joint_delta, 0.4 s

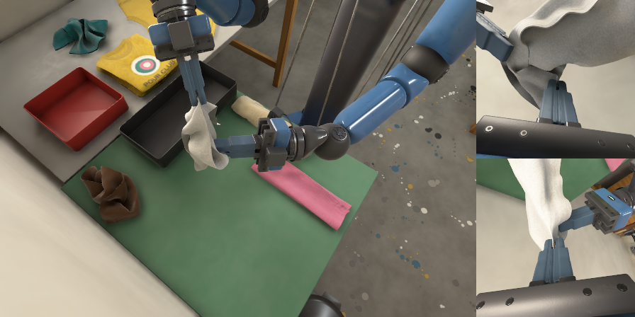R joints 1 16 122 39 -103 -30, 552 -84 1133, 42 61 -67, -78 62 6, 3. L joints -13 -1 96 99 -31 -27, 577 -18 1065, 71 -69 14, 35 17 -92, 2. Torso joints 748. Base. Camera 763 158 1503, -38 -28 -88, -60 80 1

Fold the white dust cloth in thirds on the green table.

R500500500501500500503 L506512488498496503501 B500500500
